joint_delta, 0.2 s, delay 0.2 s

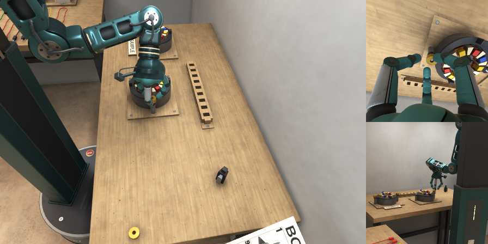R joints -27 3 99 -39 -114 -78, 364 77 104, 0 1 -100, -5 100 1, 30, tips 0 -23 151, 21 12 151, -20 12 152. Torso joints 844. Base. Camera 510 -456 665, -4 62 -78, 99 13 5

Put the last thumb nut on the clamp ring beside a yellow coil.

R683453597482618274506t500497501i503501502m498501500 B500500500
